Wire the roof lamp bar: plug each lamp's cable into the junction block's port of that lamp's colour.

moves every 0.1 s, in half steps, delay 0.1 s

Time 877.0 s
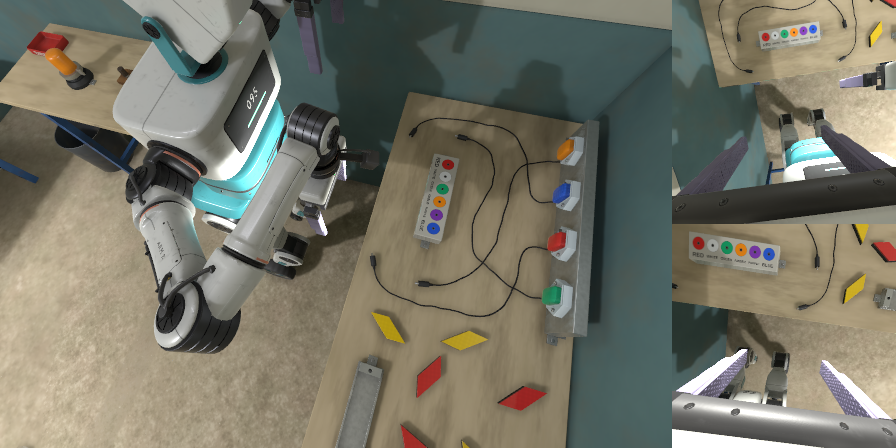C569 R483659322500600500469500405128e445602258 L485614389500600500469500405128e500582454

hold
B500500497
B500500490
B500500481
B500500471
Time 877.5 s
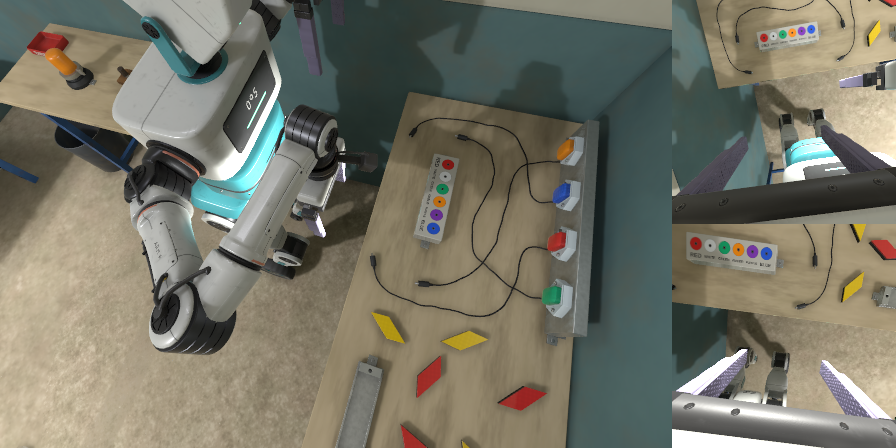C569 R482659320500600500467500406128e443602257 L485614388500600500467500406128e501582453

B500500462
R498500499 B500500454
L499500497 B500500446
B500500439
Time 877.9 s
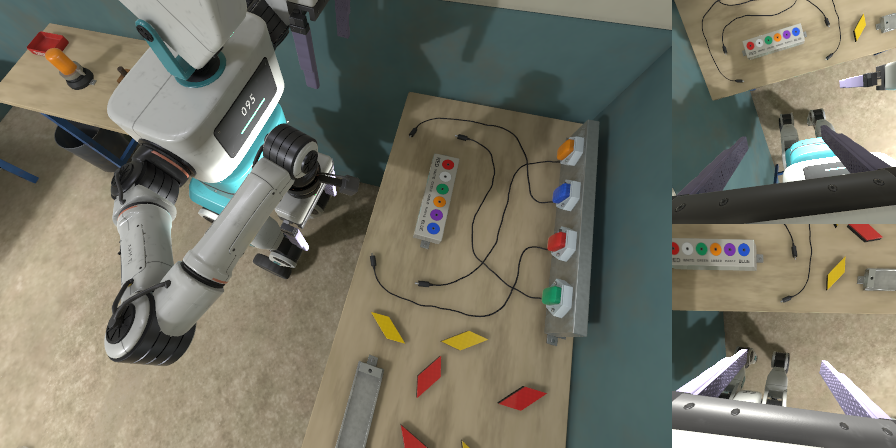C569 R474659311500600500455500411128e429602254 L486614378500600500455500411128e508582442

B500500434
B500500429
R498500499 B500500425
B500500423
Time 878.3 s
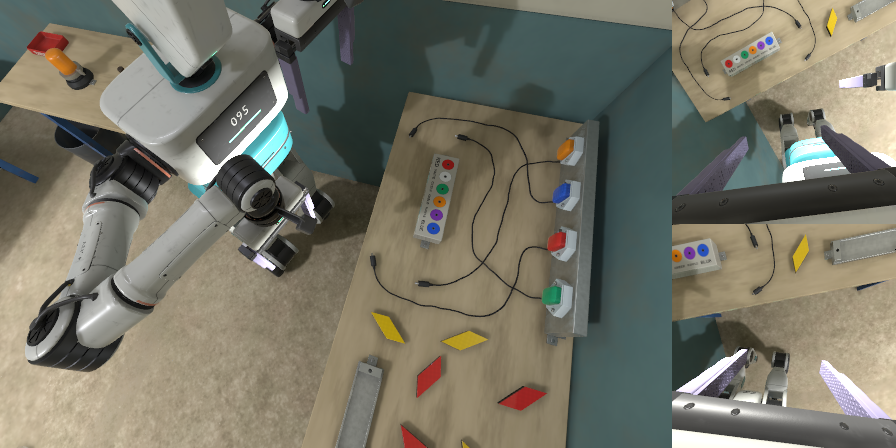C569 R456659298500600500435500424128e396602253 L483614360500600500435500424128e521582414

B500500421
B500500421
B500500422
B500500424
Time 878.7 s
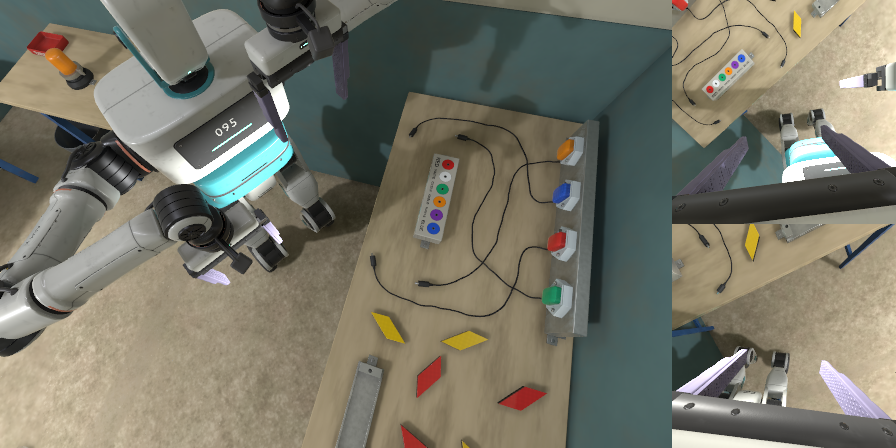C569 R437659290500600500421500439128e373602258 L478614345500600500421500439128e526582393

B500500427
B500500432
B500500438
B500500444
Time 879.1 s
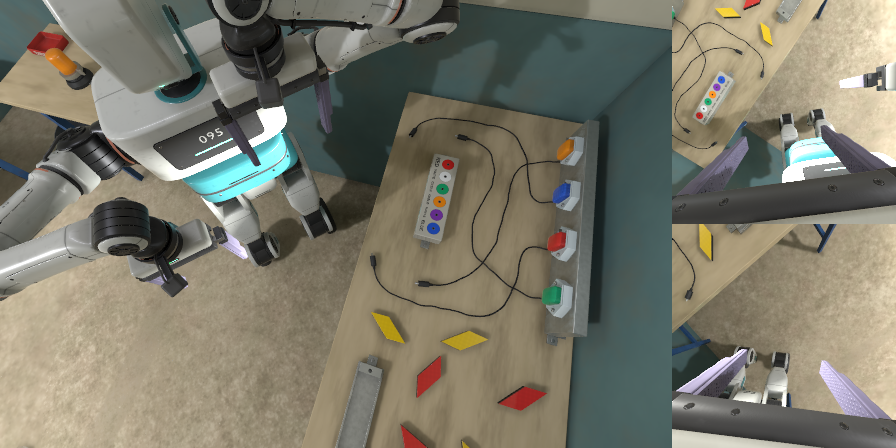C569 R417659286500600500409500458128e347602269 L468614331500600500409500458128e526582367

B500500451
R503500499 B500500459
L502500501 B500500468
B500500478
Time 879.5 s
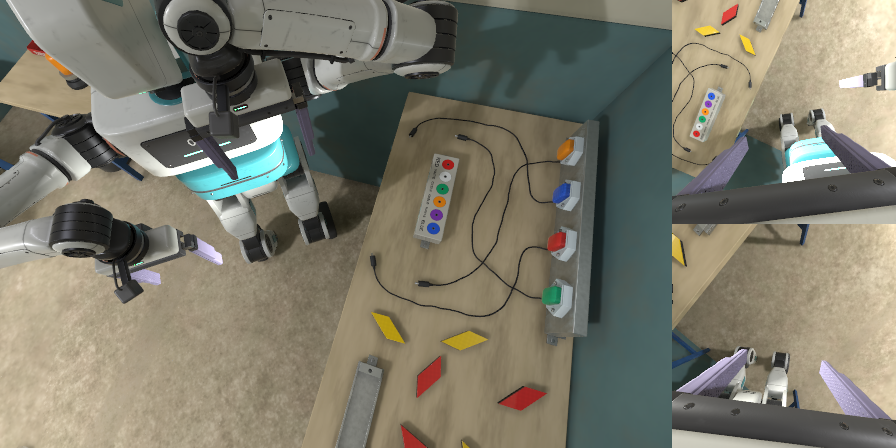C569 R404659286500600500404500472128e331602280 L461614323500600500404500472128e523582349

B500500487
L502500501 B501500495
B509500500
B521500501
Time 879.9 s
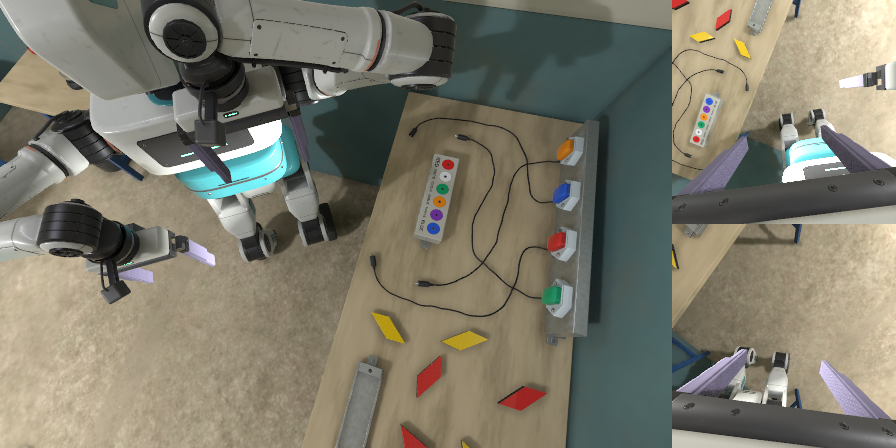C569 R401659286500600500403500475128e326602284 L459614321500600500403500475128e521582344

B533500500
B544500499
B553500499
B559500500
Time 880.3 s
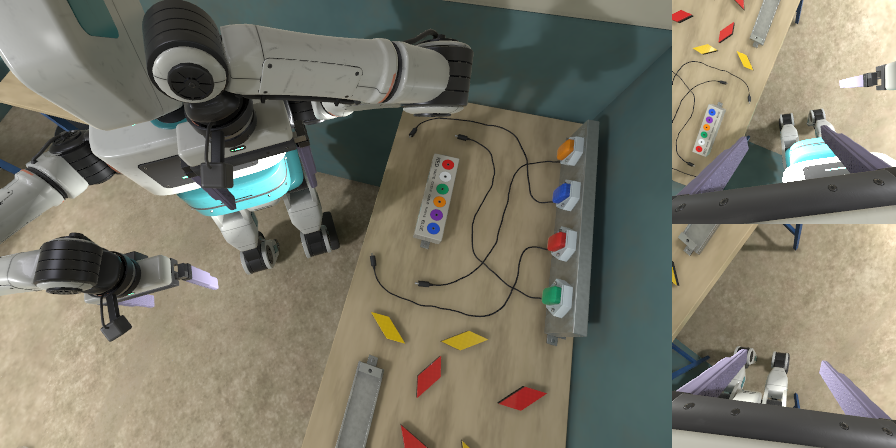C569 R405659270500600500403500475128e330602271 L463614305500600499403500475128e525582331

B562500500
B562500500
B559500500
B554500500
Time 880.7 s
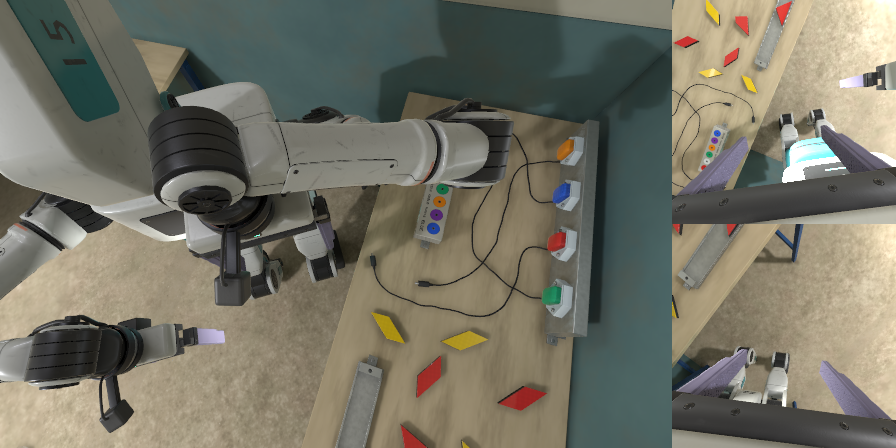C569 R412659244500600500403500475128e336602245 L470614279500600500403500475128e532582305

B546500500
B537500500
B525500499
B512500499
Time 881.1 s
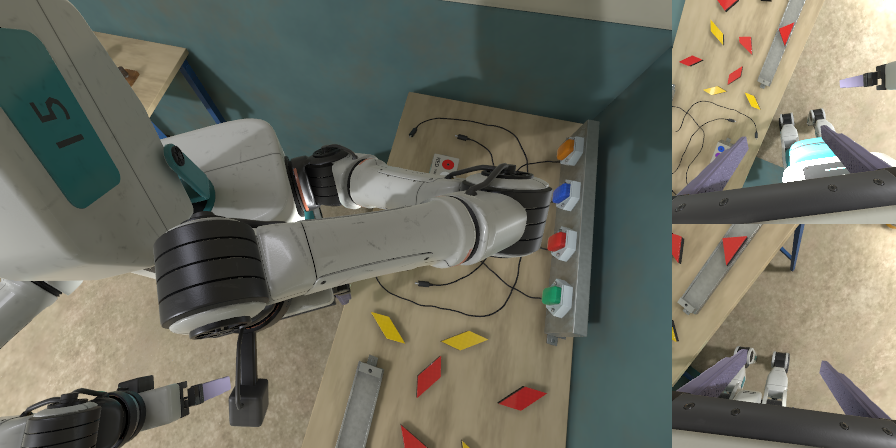C569 R417659224500600500403500475128e342602222 L475614259500600500403500475128e538582282

B503500503
B499500512
B499500523
R503500499 B500500534
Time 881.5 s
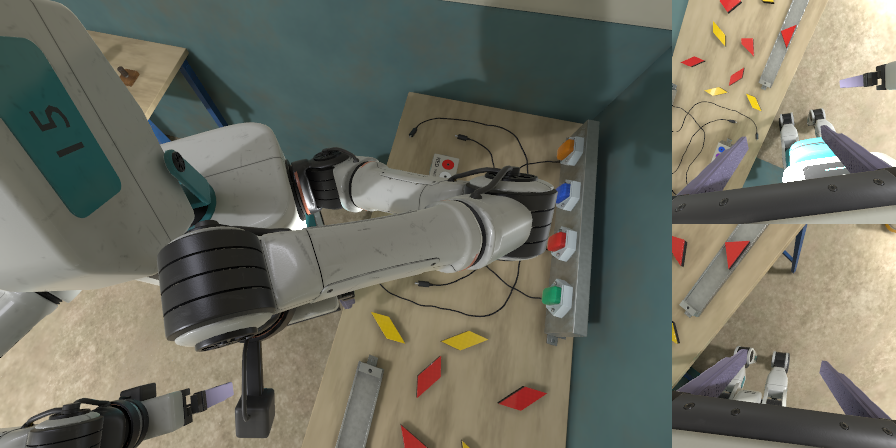C569 R419659224500600500404500473128e344602220 L477614260500600500404500473128e538582283

R503500499 B501500543
L502500501 B501500552
B500500560
R502500501 B500500567
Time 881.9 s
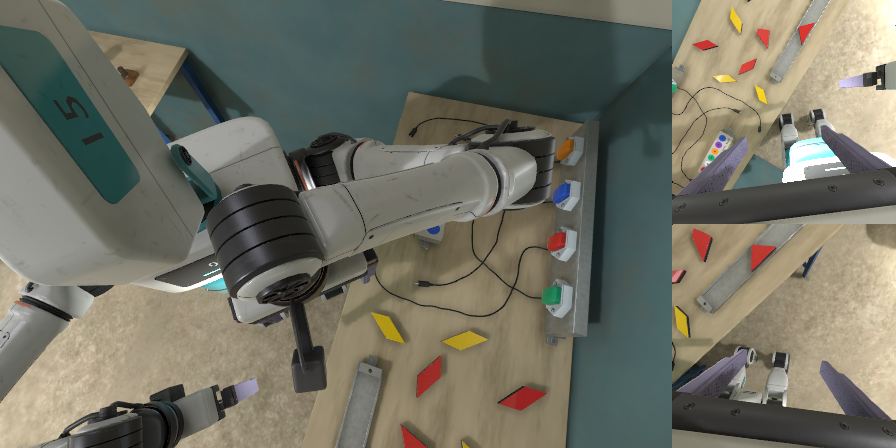C569 R435659223500600500410500457128e362602207 L486614269500600500410500457128e543582303

B500500572
B500500575
B500500576
B500500576
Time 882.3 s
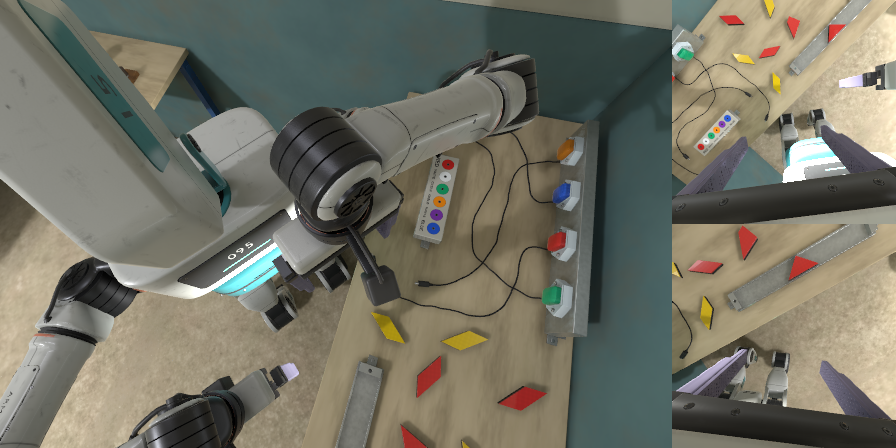C569 R454659227500600500420500440128e382602198 L494614282500600500420500440128e543582323

B500500575
B500500572
B500500566
B500500559
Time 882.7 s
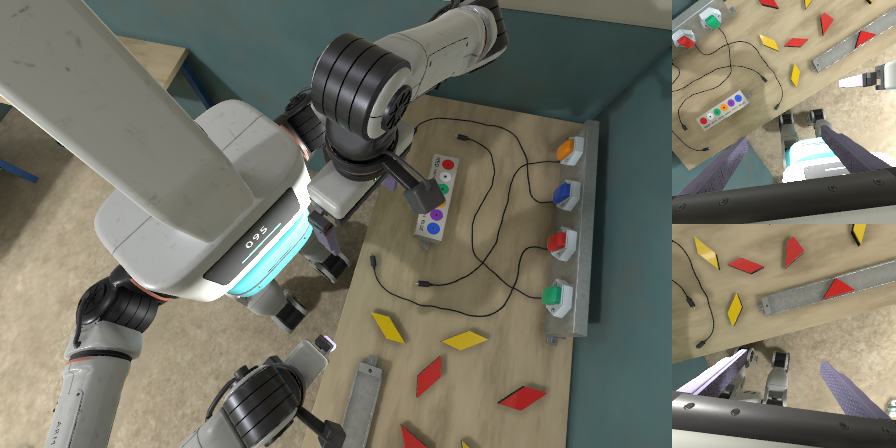C569 R475659237500600500438500422128e417602190 L500614300500600500438500422128e537582356

B500500552
B500500543
B500500533
R498500499 B500500522
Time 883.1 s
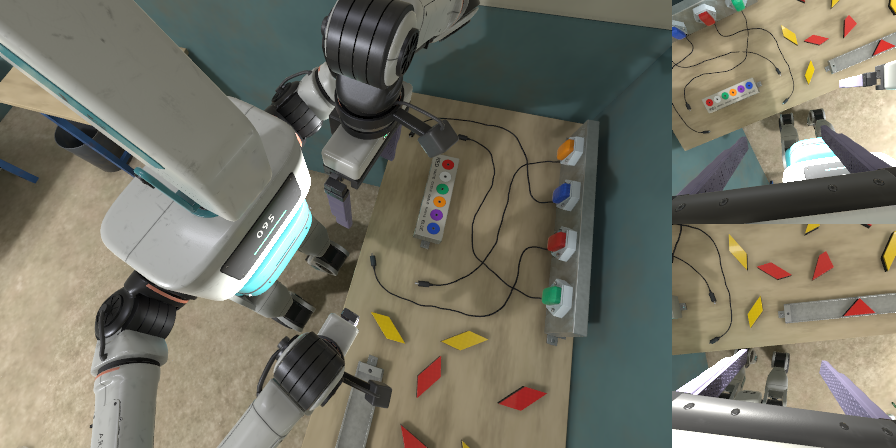C569 R484659244500600500448500415128e431602190 L502614310500600500448500415128e531582368

B500500511
R499500497 L499500497
hold
hold
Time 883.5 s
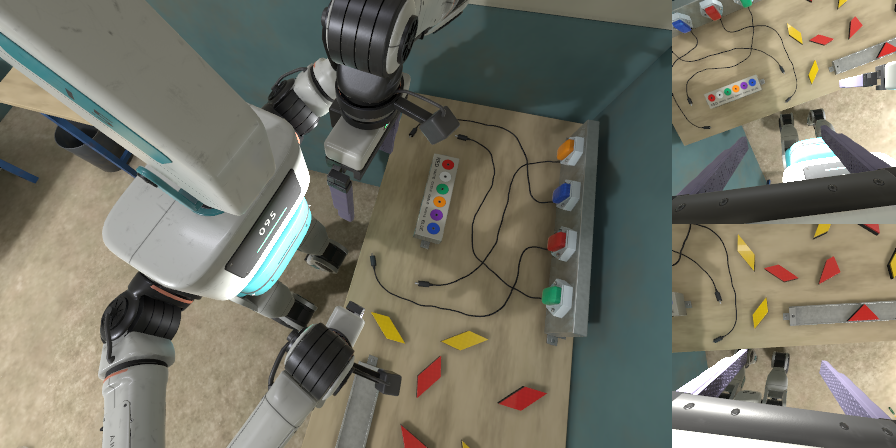C569 R486659245500600500451500413128e436602190 L502614312500600500451500413128e529582372

hold
hold
hold
L498502499501500503500
L494506498500498507500
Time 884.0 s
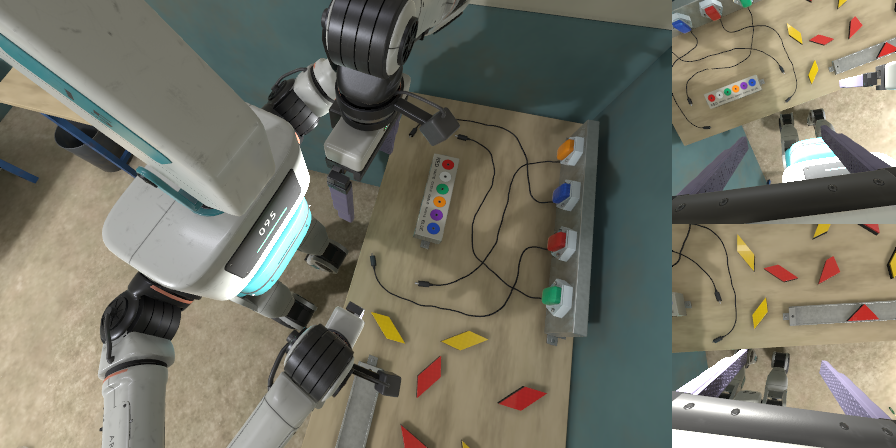C569 R486659245500600500451500413128e436602190 L502614312500600500451500413128e529582372

L491510499497496512500
L487512499496494517500
L483514496498492522500
L482516495499490528500
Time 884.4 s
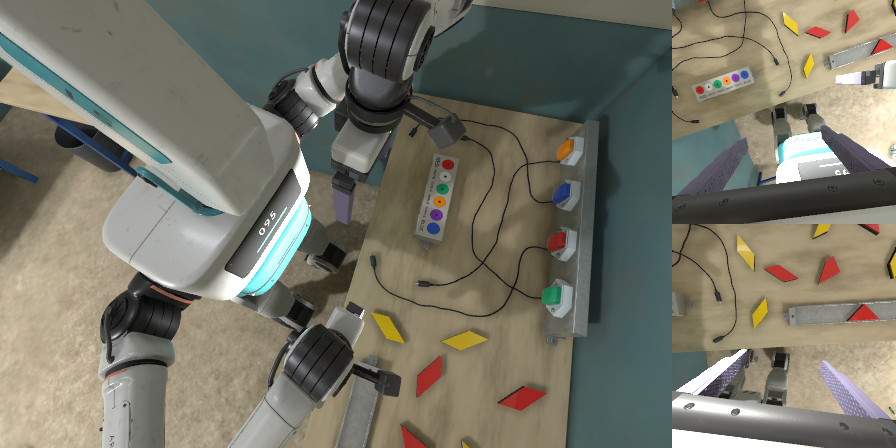C569 R486659245500600500451500413128e436602190 L499617311490599498454493411128e531585373

L476516496498486532500
L472514496498484537500
L470510495497482541500e520550520
L469506492498480547500e521556523
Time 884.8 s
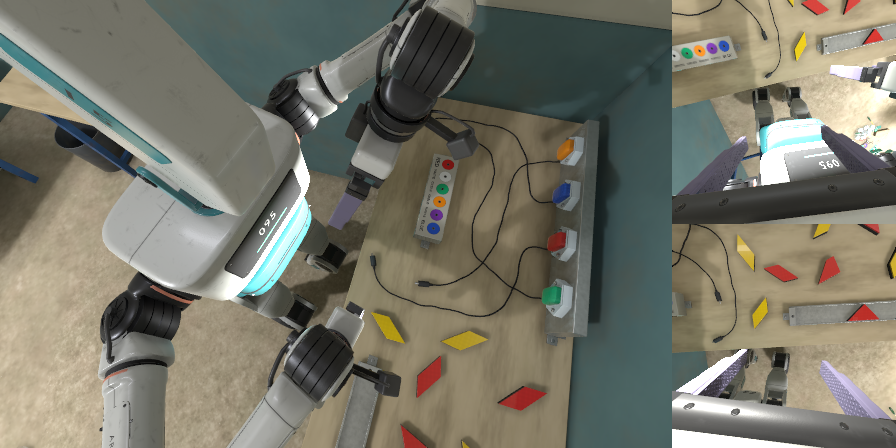C569 R486659245500600500451500413128e436602190 L494620310465593494467482407128e534592377

L468502491501476550500e518558528
L468494491503472554500e513560532
L473486490505470558500e508562536
L483480486509468563500e503562540
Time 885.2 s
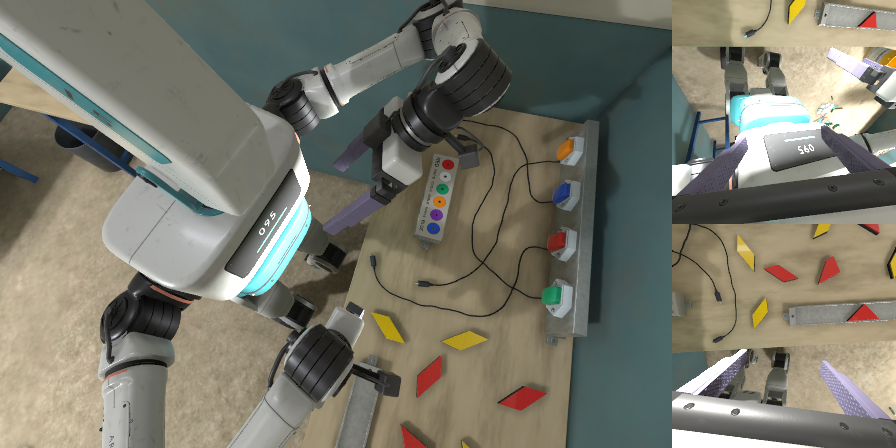C569 R486659245500600500451500413128e436602190 L487619308433573484495475403128e538605383

L489472484513466565500e498560544
L501466479515462569500e492562545
L517464478520460572500e485562552
L535464475522460576500e479558555
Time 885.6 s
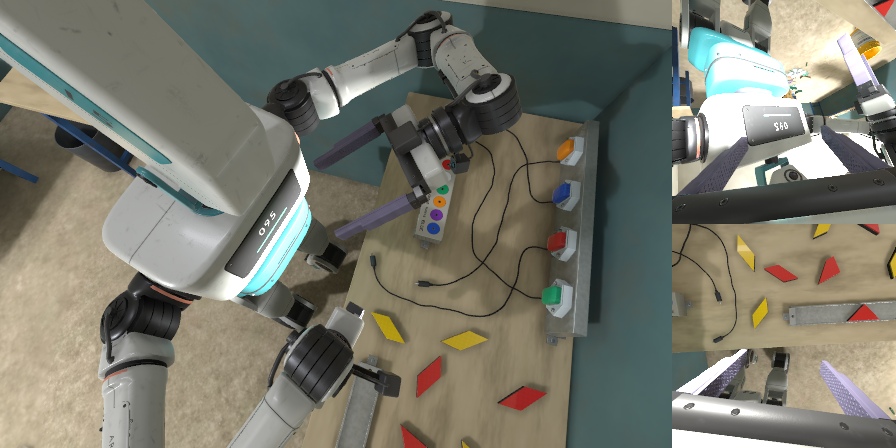C569 R486659245500600500451500413128e436602190 L486613304412534468532492406128e538618393

L552466472527458580500e470550557
L573472469533456586500e465544558
L600478467538452596500e456540560
L629484462546450613500
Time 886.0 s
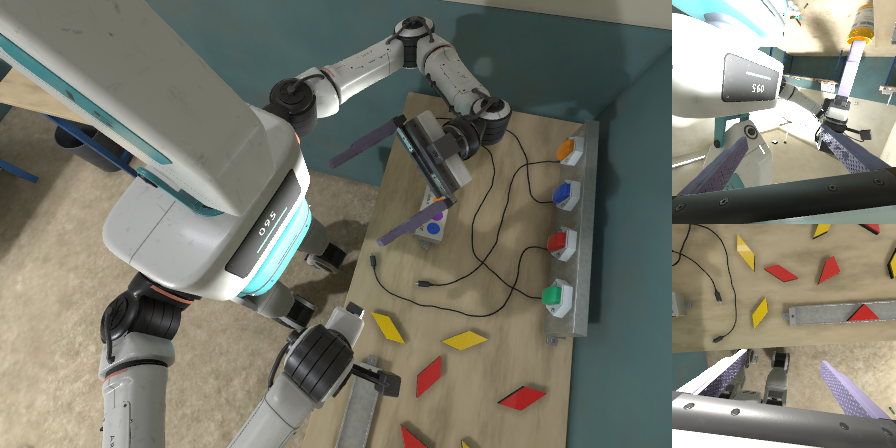C569 R486659245500600500451500413128e436602190 L500606297420489441551541424128e531630405

L651492462552454626500
L658506466552464634500
L655520474544470638500
L645538482537476641500
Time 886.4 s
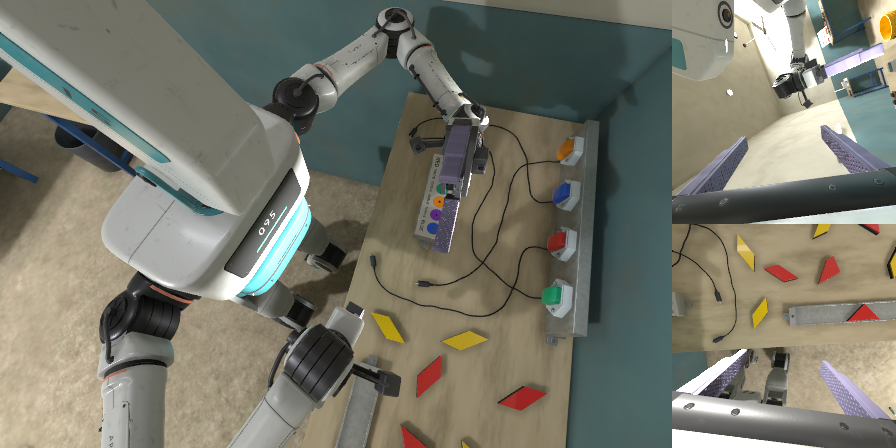C569 R486659245500600500451500413128e436602190 L533606290472463411498592462128e521633417

L628560490531480639500
L610578495526480636500
L588594500523480629500
L565606506523478620500
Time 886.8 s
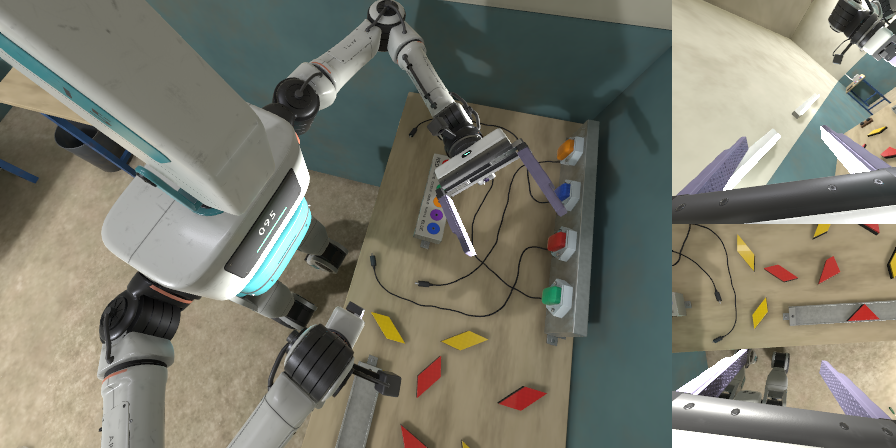C569 R486659245500600500451500413128e436602190 L559621288520482404418551473128e516631422

L545610512523478608500
L527612517525478595500
Re500502500 L514606523528478582500e506490494
L503598528531478570500e513488492
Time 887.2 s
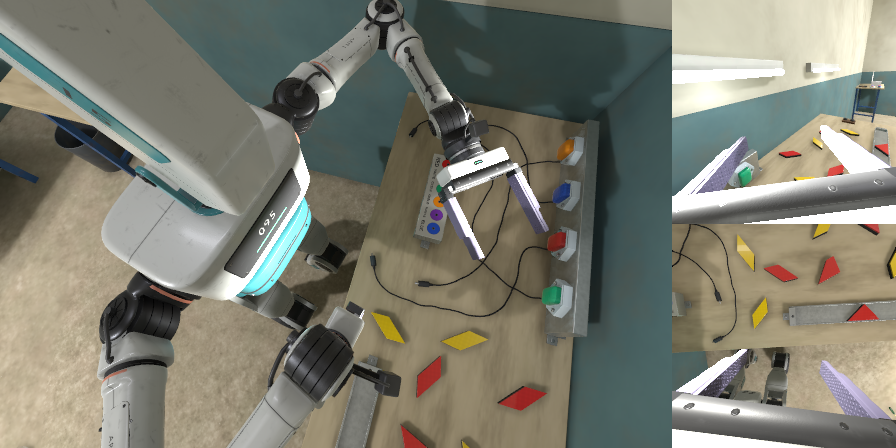C569 R486659245500600500451500413128e436602190 L568645291535522409409484461128e516630422

L496588536534480558500e514492490
L488580540537482550500e516494486
L485568545538484544500e519494486
L481556547537484538500e520492484
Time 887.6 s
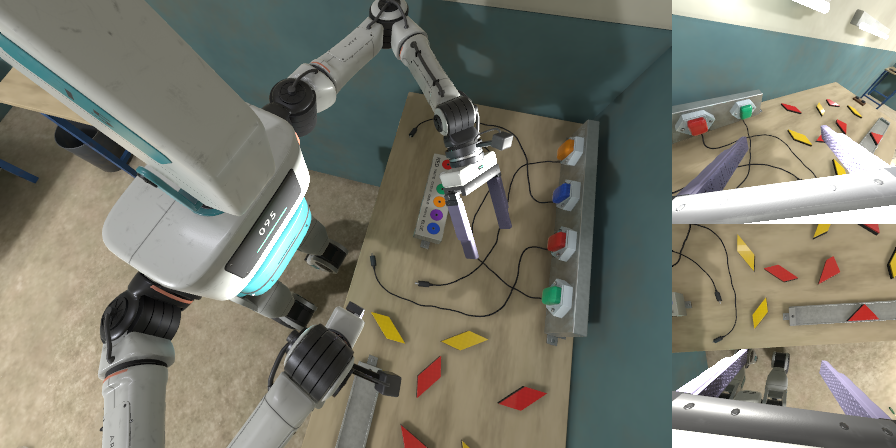C569 R486659245500600500451500413128e436602190 L567664299531558425430461441128e518628421

L476546551537486536500e519492486
Re498500499 L473538556537488531500e515488484
L472530558535488527500e511486486
L472520558534488525500
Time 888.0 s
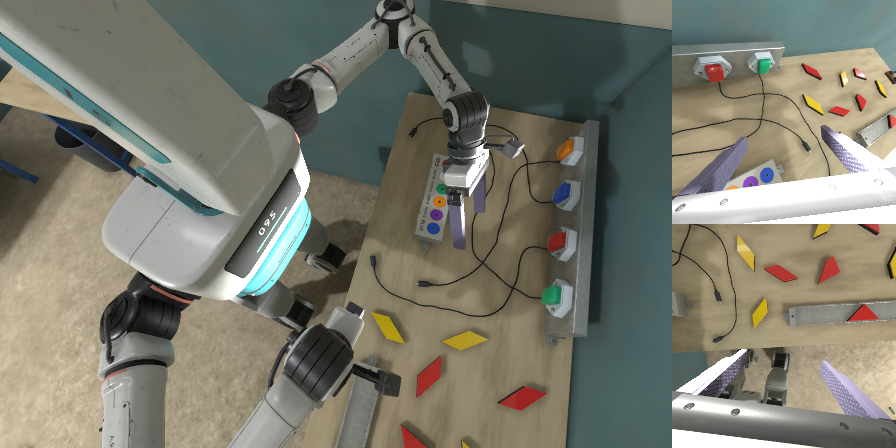C569 R486659245500600500451500413128e436602190 L560674313518584449449464422128e522626417

L469512559534490525500
L469506559531492522500
L470500557530492520500
L472496554530492517500e509484489
